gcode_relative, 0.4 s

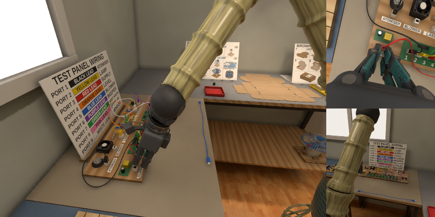R 730 -43 53, 35 2 -94, 4 -100 0, 11. Camera 600 305 462, 15 -85 -51, -98 -17 0

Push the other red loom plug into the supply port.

G91 G1 X0.3 Y0.2 Z-11.8 A0.0 B0.0 C0.0 S5.9
